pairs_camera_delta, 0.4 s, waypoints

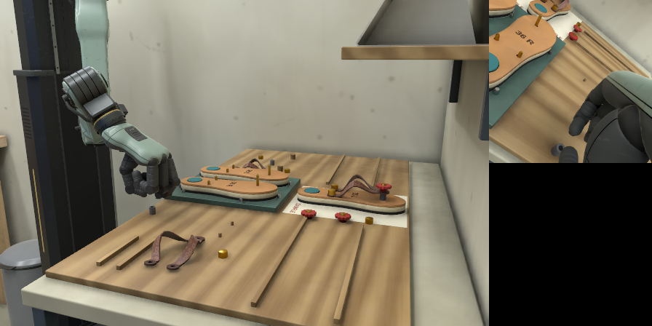R -196 76 903, 1 97 25, 94 8 -33, 8, tips 22 36 128, 24 74 130, 8 52 89, -13 49 80. Base. Camera 343, 0 -97 -25

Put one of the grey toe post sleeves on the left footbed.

position x=+0 y=+1 z=+0 rotation rx=-0.3 ry=+0.1 rz=+0.1 grip=-2 thumb thumb_x=+0 thumb_y=+2 thumb_z=+0 index index_x=+0 index_y=+1 index_z=+0 middle middle_x=+0 middle_y=+0 middle_z=+1 ring ring_x=+0 ring_y=-1 ring_z=+0 | base forward=+0 left=+0 turn_left=+0.0
